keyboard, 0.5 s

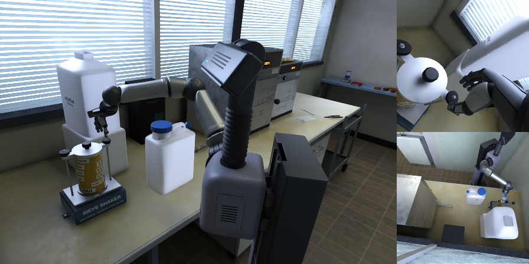R -365 442 928, 0 100 0, -68 -1 74, 48, tips 12 9 104, 18 70 105, 3 70 105, -11 70 102. Base. Camera 769, 2 41 91, 100 -5 0

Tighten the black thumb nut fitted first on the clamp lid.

> a19 r1 s22 q20
